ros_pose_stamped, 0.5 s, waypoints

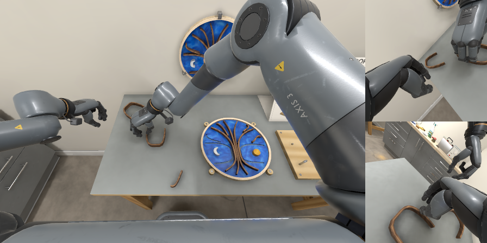R 465 162 66, -2 7 -100, -20 98 7, 15, tips 17 31 123, 25 62 125, 6 63 125, -13 40 67. L 482 328 134, 0 0 -100, -96 26 0, 15, tips 17 -31 124, 25 -62 125, 6 -62 124, -13 -41 67. Base. Camera 124 -1 609, 59 -1 -81, -2 -100 0
right_pose: {position: {x: 0.4651, y: 0.1623, z: 0.0663}, orientation: {x: 0.100, y: -0.994, z: -0.036, w: 0.007}}
right_gripper: {position: 0.0153}
right_thumb: {thumb_x: 0.0168, thumb_y: 0.0306, thumb_z: 0.1235}
right_index: {index_x: 0.0249, index_y: 0.0622, index_z: 0.1246}
right_middle: {middle_x: 0.0056, middle_y: 0.0627, middle_z: 0.1247}
right_ring: {ring_x: -0.0131, ring_y: 0.0402, ring_z: 0.0665}
left_pose: {position: {x: 0.4820, y: 0.3278, z: 0.1336}, orientation: {x: -0.607, y: 0.794, z: -0.001, w: 0.001}}
left_gripper: {position: 0.0153}
left_thumb: {thumb_x: 0.0170, thumb_y: -0.0306, thumb_z: 0.1237}
left_index: {index_x: 0.0249, index_y: -0.0622, index_z: 0.1247}
left_middle: {middle_x: 0.0056, middle_y: -0.0625, middle_z: 0.1240}
left_ring: {ring_x: -0.0131, ring_y: -0.0405, ring_z: 0.0665}
base: {forward: 0.0000, left: 0.0000, turn_left: 0.000}

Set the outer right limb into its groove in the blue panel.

right_pose: {position: {x: 0.4666, y: 0.1588, z: 0.0242}, orientation: {x: 0.105, y: -0.994, z: -0.035, w: 0.003}}
right_gripper: {position: 0.0156}
right_thumb: {thumb_x: 0.0169, thumb_y: 0.0307, thumb_z: 0.1234}
right_index: {index_x: 0.0250, index_y: 0.0622, index_z: 0.1246}
right_ring: {ring_x: -0.0133, ring_y: 0.0402, ring_z: 0.0666}
left_pose: {position: {x: 0.4820, y: 0.3277, z: 0.1337}, orientation: {x: -0.607, y: 0.794, z: -0.001, w: 0.001}}
left_gripper: {position: 0.0157}
left_thumb: {thumb_x: 0.0164, thumb_y: -0.0303, thumb_z: 0.1235}
left_index: {index_x: 0.0254, index_y: -0.0621, index_z: 0.1247}
left_ring: {ring_x: -0.0134, ring_y: -0.0410, ring_z: 0.0661}
